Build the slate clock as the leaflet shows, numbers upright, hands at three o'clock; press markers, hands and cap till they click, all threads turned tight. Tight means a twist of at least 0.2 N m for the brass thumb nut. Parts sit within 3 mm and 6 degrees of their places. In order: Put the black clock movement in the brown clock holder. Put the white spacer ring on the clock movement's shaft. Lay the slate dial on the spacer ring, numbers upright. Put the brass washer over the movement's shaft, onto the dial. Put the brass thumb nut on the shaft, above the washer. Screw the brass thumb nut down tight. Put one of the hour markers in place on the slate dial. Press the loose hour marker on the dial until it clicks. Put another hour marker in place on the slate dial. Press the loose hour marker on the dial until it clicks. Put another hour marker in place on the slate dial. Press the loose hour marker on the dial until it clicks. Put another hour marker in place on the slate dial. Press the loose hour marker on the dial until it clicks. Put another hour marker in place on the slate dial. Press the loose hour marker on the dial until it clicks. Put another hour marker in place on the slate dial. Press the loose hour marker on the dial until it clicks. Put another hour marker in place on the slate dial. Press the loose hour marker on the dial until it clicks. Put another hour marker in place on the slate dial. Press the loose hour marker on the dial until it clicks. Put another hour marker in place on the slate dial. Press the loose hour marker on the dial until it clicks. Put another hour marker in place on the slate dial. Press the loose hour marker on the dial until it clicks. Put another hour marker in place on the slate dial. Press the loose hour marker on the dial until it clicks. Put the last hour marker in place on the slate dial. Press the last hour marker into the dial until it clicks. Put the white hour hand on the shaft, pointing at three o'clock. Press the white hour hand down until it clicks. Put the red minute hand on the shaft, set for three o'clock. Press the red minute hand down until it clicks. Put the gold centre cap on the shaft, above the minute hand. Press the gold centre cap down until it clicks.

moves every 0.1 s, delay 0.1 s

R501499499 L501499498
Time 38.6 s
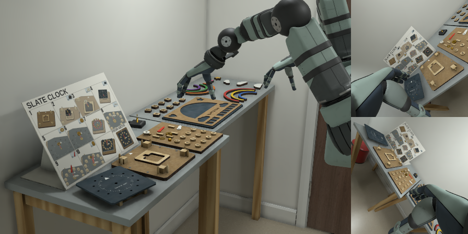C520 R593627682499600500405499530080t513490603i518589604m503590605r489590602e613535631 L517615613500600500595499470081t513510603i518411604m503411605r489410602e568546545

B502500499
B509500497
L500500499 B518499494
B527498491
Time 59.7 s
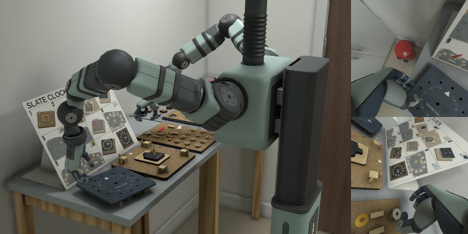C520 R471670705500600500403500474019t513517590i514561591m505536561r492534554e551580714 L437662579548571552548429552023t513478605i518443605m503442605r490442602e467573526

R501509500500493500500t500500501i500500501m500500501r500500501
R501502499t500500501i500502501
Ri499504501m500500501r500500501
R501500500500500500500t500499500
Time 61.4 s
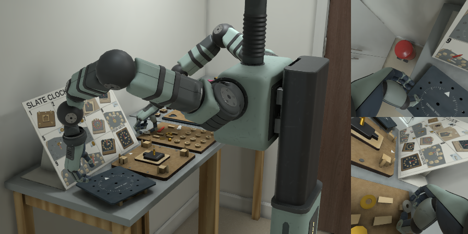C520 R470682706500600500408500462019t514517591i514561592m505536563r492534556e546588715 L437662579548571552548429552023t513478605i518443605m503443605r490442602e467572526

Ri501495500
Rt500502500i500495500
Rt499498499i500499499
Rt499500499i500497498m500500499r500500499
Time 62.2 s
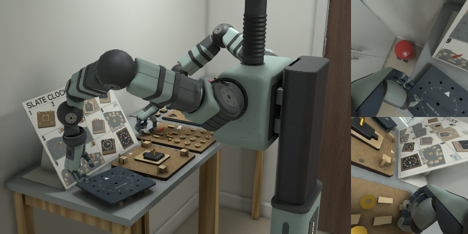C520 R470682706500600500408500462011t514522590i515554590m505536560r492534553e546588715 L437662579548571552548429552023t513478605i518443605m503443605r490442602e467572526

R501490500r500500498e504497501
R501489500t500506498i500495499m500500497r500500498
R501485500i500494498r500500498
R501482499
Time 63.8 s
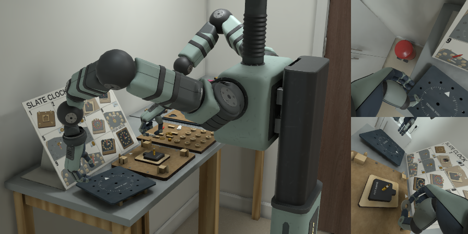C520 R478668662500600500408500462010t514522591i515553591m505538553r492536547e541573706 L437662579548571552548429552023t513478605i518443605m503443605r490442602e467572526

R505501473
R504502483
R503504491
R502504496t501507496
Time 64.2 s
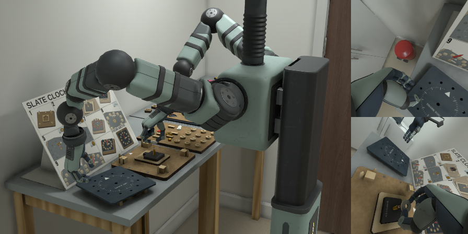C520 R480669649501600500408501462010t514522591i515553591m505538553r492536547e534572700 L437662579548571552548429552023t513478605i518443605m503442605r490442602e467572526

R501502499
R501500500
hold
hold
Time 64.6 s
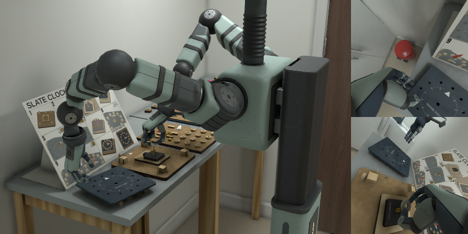C520 R480670648501600500408501462010t515523591i515553591m505538553r492536547e533572699 L437662579548571552548429552023t513478605i518443605m503442605r490442602e467572526

R502501502
R502502503
R502503503
R501505501
R501506500
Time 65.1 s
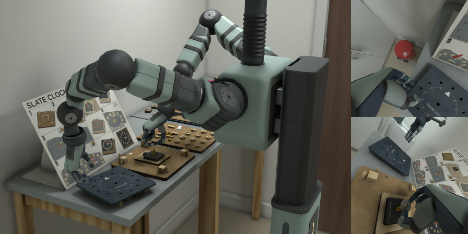C520 R480671649500600500408500462010t515523591i515553591m505538553r492536547e533573700 L437662579548571552548429552023t513478605i518443605m503442605r490442602e467572526

R502506500
R502506500
R501506500
R501506500
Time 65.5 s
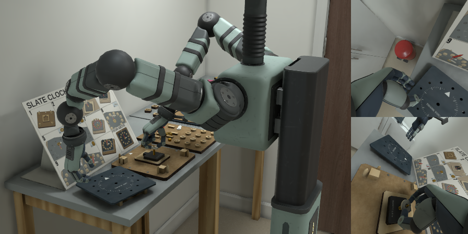C520 R481674649501600500408501462010t515523591i515553591m505538553r492536547e532575700 L437662579548571552548429552023t513478605i518443605m503442605r490442602e467572526

R502507501501500500500
R501508501
R501506500
R502506500
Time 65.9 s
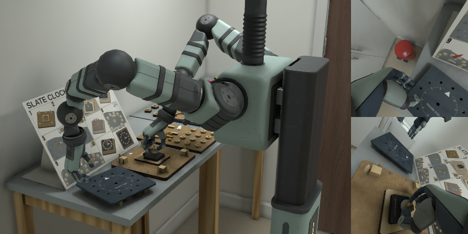C520 R480677649501600501408501462010t515523591i515554591m505538553r492536547e530578700 L437662579548571552548429552023t513478605i518443605m503442605r490442602e467572526

R502505500t500505497i501496499
R502503500t500502499i500498500
Rt500499500i500500499e501505504
Ri500500499
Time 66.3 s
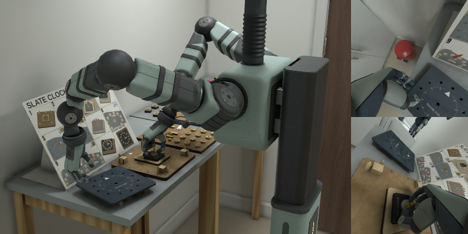C520 R480679649501600501408501462010t515523591i515554592m505538553r492536547e529579700 L437662579548571552548429552023t513478605i518443605m503442605r490442602e467572526

Rt500498500i500500499
Rt500498500i500501500
Rt500496500i500503500
Rt499494500i499508500m500499503r500499502
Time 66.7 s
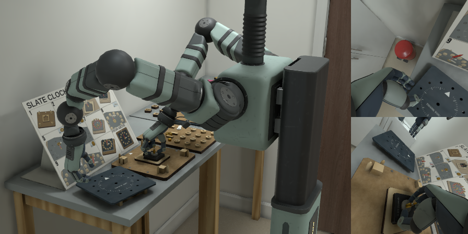C520 R480679649501600501408501462013t515521591i514556591m505538553r492536547e530580701 L437662579548571552548429552023t513478605i518443605m503442605r490442602e467572526

Rm500499506r500499504
Rt499498500i499504500m500499506r500499504
R501499500m500500505r500499505
R501496500m500500504r500499504
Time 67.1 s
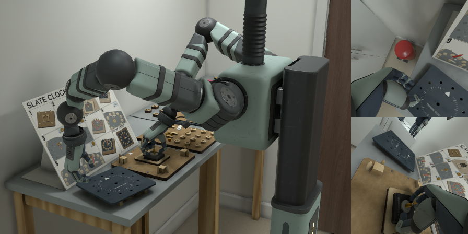C520 R481679649501600501408501462021t514516591i513563592m505536558r492535550e530580701 L437662579548571552548429552023t513478605i518443605m503442605r490442602e467572526

R501493500r500499504
R501489500m500500502r500500502
R501486500
R501483500
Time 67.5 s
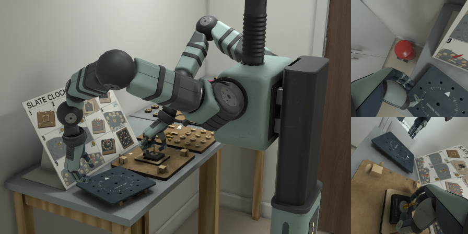C520 R481677649501600501408501462021t514516591i513563592m505536562r492533555e531578701 L437662579548571552548429552023t513478605i518443605m503442605r490442602e467572526

R501482500
R501482500
R501483500
R501490501
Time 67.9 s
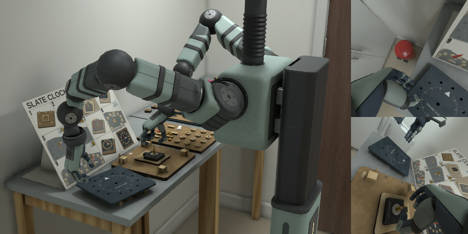C520 R480669649501600501408501462021t514516591i513563592m505536562r492534555e534572700 L437662579548571552548429552023t513478605i518443605m503443605r490442602e467572526

hold
hold
hold
Rt500498503i500503505m500500504r500500501
Rt500492510i500511511m499501517r500499511
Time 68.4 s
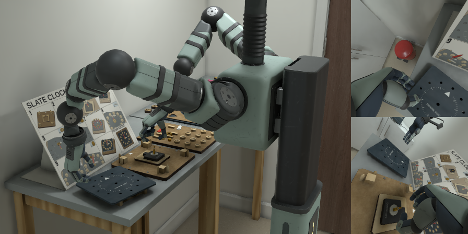C520 R480667649501600501408501462021t514516591i513563592m505536562r492534555e535570699 L437662579548571552548429552023t513478605i518443605m503442605r490442602e467572526

R502499500t502482513i502520512m498524537r498510535
Rt500477509i503521507m498546538r497537545
Rt499482503i504513502m499545524r497551534
Rt498490499i503506499m500529507r499542513
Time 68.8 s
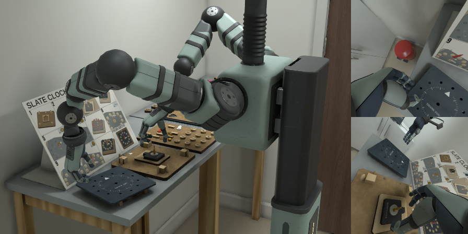C520 R481667649501600501408501462068t514496604i515586605m503566604r489553598e535570699 L437662579548571552548429552023t513478605i518443605m503443605r490442602e467572526

Rm500516500r501525500
Rm500508499r501512498
R501499499t500502500i500499500m500499499r500501499 L502500500
R499496494499502500500t500506501i500496500m500493499r500494499 L507505500
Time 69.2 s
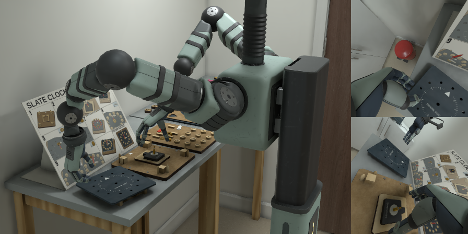C520 R481667649501600501408501462080t513490603i517586605m503589606r490588603e535570699 L437662579548571552548429552023t513478605i518443605m503442605r490442602e467572526

R497494489498505499500t500509501i500493500m500489500r500490500 L511510499e498509495
R497495489497510498500t500510501i500493499m500489500r500490500 L508507499
R498497491495515497500t500511500m500489500r500489500
R499498493494517496500t500511500i500495499m500489500r500489500
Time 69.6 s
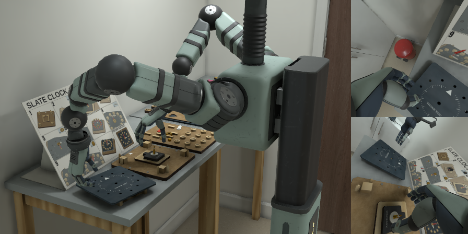C520 R479665644503600497404502472064t513500605i517576606m503576605r489577602e532568696 L439665579548571552548429552023t513478605i518443605m503443605r490442602e467575524

R499499494494518496500t500511500i500493500m500489500r500489500
R498499494494518496500t500511500i500490500m500489500r500489500
R498499493494517496500t500511500i500489500m500493500
R499500493494517496500t500510500i500489500m500495500r500495500
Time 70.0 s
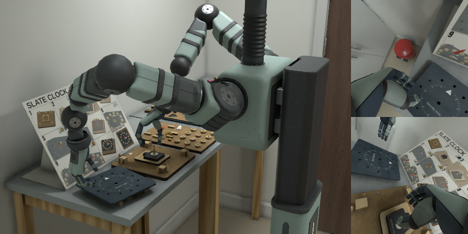C520 R478665641507599486400507499039t513513605i517568605m503562605r489563602e529567690 L439665579548571552548429552023t513478605i518443605m503443605r490442602e467575525

R499500493494518497500t500500499i500499500m500499500r500496500
R499500494494518497500t500504499i500497499m500496499
R499499494494517496500t500501500i500497500m500498500
R500499494494517496500t500500501i500499500m500499500e493503492
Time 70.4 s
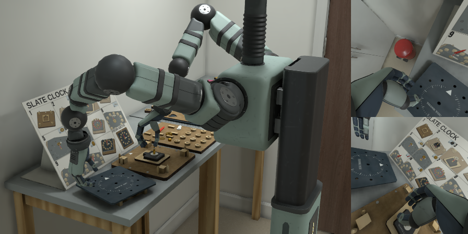C520 R477665638508596475404514524028t513519604i517561605m503558605r490558602e525566685 L439665579548571552548429552023t513478605i518443605m503442605r490442602e467575525

R500500494494517496500t500504500i500497500m500499500
R499500493494518496500t500501500m500499500
R499500493494518496500t500503499
R500500493494517496500t499500500m500501500
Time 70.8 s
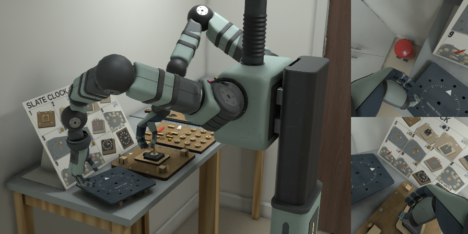C520 R476665634505593464415523547024t513521604i517558605m503557605r490558602e522567681 L439665579548571552548429552023t513478605i518443605m503442605r490442602e467575525

R500500493494517496500m500501500
R499499493495517496500
R499499493495518496500
R500500493494517497500
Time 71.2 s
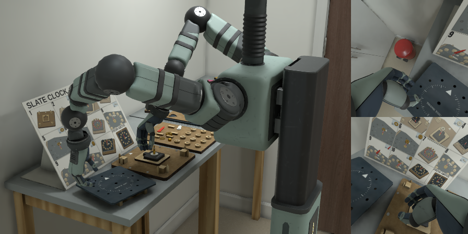C520 R475665631501589455431533565024t512521604i517557605m503558605r490558602e520567677 L439665579548571552548429552023t513478605i518443605m503442605r490442602e467575525

R500500493494517497500
R500500494494517496500
R500500494494518496500
R500500493494518496500
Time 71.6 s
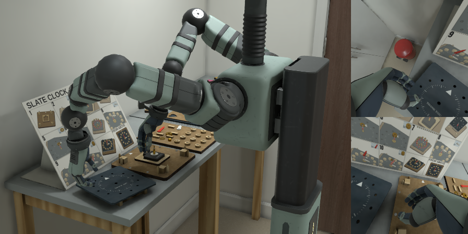C520 R474665627493585448453543577024t512521604i517557605m503558605r490558602e518569674 L439665579548571552548429552023t513478605i518443605m503443605r490442602e467575525

R500499493494517496500
R500499492494517496500
R500500493494517496500e494509498
R500500493494517496500e494510499
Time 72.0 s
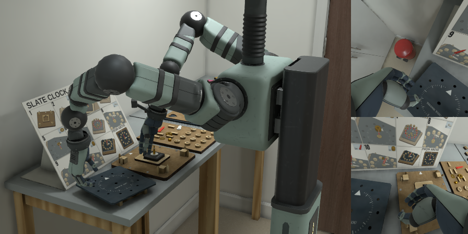C520 R474665624484581443477553582024t512521604i517557605m503558605r490558602e516570672 L439665579548571552548429552023t513478605i518443605m503442605r490442602e467575525

R500500493494517497500
R500500492494517496500
R500499492494517496500
R500500492494518496500
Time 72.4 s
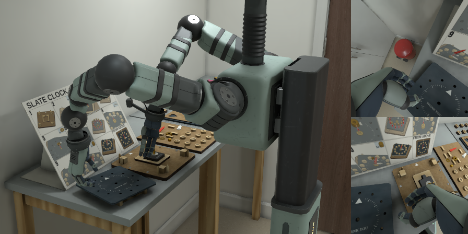C520 R473665620473577442502561579024t512521604i517557605m503558605r490558602e514574672 L439665579548571552548429552023t513478605i518443605m503443605r490442602e467575525

R500500492494518496500
R500500493494517496500
R500500493494517497500
R500499492495517497500
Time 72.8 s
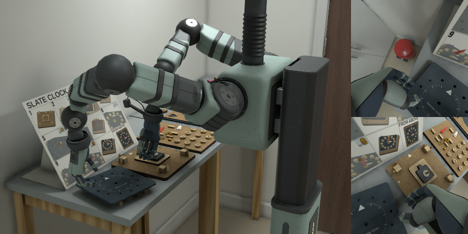C520 R472665617463573443527567569024t512521604i517557605m503558605r490558602e512577671 L439665579548571552548429552023t513478605i518443605m503442605r490442602e467575525

R500499492495517496500
R500500491495515496500
R499500491495512498500
R500499494497507499500
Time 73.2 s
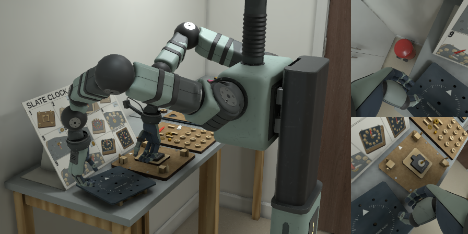C520 R471665613453572448546570555024t512521604i517557605m503558605r490558602e511580670 L439665579548571552548429552023t513478605i518443605m503442605r490442602e467575525

R501499498
hold
hold
R499508499 L502510500
R498516498499499500500 L502520499
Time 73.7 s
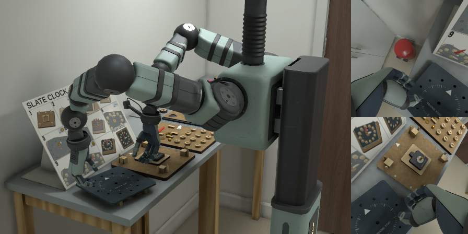C520 R470665612452571449548570552024t512521604i517557605m503558605r490558602e510581669 L439665579548571552548429552023t513478605i518443605m503442605r490442602e467575525

R498521498 L501524499
R500523500 L500523500
R502520500 L501519501
R502516501 L502515501
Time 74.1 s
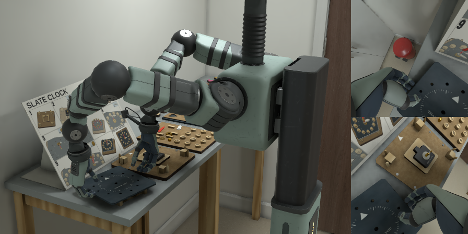C520 R469674611452571448548571552024t512521604i517557605m503558605r490558602e508586668 L439675578548571552548429552023t513478605i518443605m503443605r490442602e464579526

R501510499 L503510502
R499505497 L504505503
R496502495 L506502506
R495500493 L508500507
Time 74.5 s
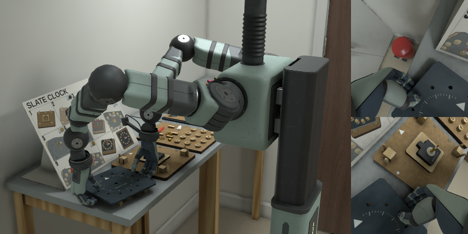C520 R469679611452571448548571552024t512521604i517557605m503558605r490558602e507590667 L440680579548571552548429552023t513478605i518443605m503443605r490442602e462581528

R494499493 L509499507
R495499494 L508499507
R498499497
hold
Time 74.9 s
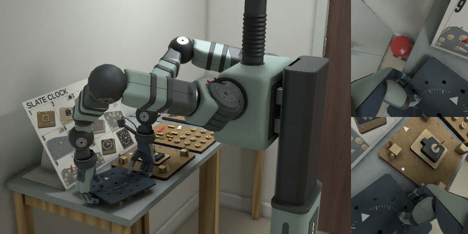C520 R466679607452571448548571552024t512521604i517557605m503558605r490558602e506591663 L443680582548571552548429552023t513478605i518443605m503443605r490442602e462581529

Ri501500500
Rt500503500i501501500m500497500r500496500 Lt500495500i500503500m500503500r500504500
Rt500505500i500501500m500495500r500495500 Lt500494500i500504500m500505500r500505500
Rr500495500 Lt500494500i500502500r500505500
Rt500504500i500501500m500495500r500499500 Lt500495500i500499500m500505500r500505500
